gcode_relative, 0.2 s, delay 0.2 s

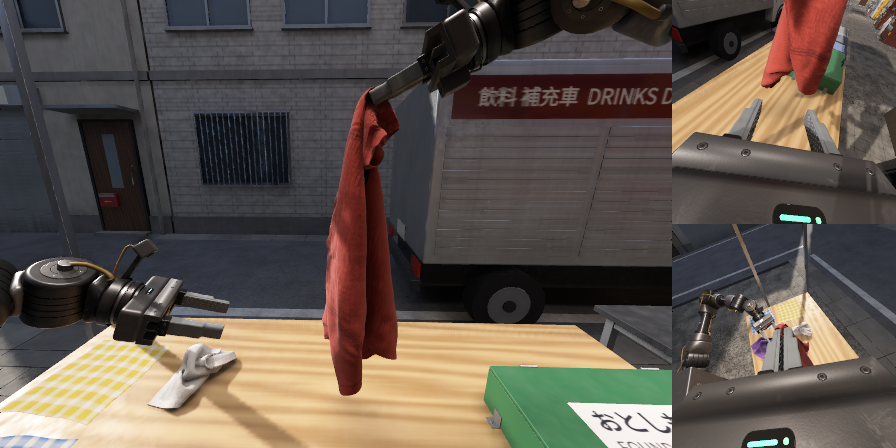R 550 -64 1475, 21 87 -45, 97 -24 -1, 3. L 513 198 1126, 26 -89 -38, -96 -28 0, 59. Base. Head 0 14. Camera 144 1 1381, 97 0 -24, 0 -100 0

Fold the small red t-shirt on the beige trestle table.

T1 G91 G1 X0.0 Y0.0 Z0.0 A0.0 B0.0 C0.0 S5.1
